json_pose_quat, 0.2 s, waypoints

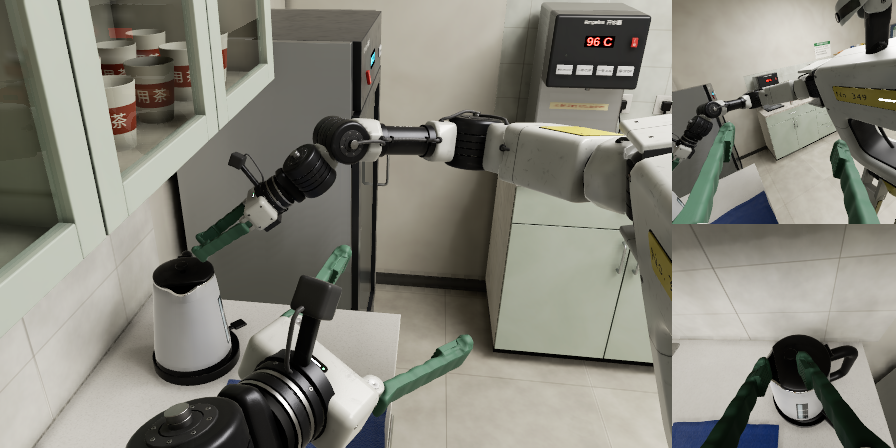R 794 -364 288, 80 16 -58, 21 -98 1, 34. L 411 106 511, -42 -91 -7, -84 41 -36, 124. Camera 391 569 831, 14 -88 -45, -99 -16 -1
{"right": {"position": [0.794, -0.364, 0.288], "rotation": [0.042, -0.884, -0.095, -0.455], "gripper": 0.034}, "left": {"position": [0.411, 0.106, 0.511], "rotation": [0.497, 0.274, -0.678, 0.467], "gripper": 0.124}}

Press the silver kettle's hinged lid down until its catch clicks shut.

{"right": {"position": [0.748, -0.370, 0.299], "rotation": [0.043, -0.886, -0.099, -0.451], "gripper": 0.074}}
